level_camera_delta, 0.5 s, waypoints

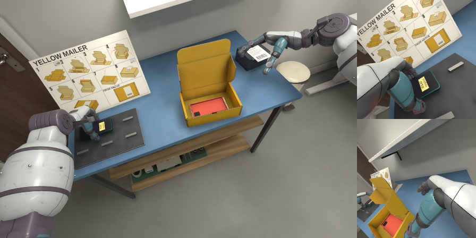R 249 490 581, -74 56 -38, -45 0 89, 119, tips 21 -14 152, 30 129 154, 5 130 154. L -448 608 382, 0 100 1, 33 1 -94, 83, tips 21 -6 154, 30 -110 154, 6 -110 154. Base. Camera 1426, -10 83 55, 99 12 0

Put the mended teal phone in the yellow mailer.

R500500500500500499500t500500499i500500500m500500500 L500500500500500500485t500492500i500510500m500510500 B500500500
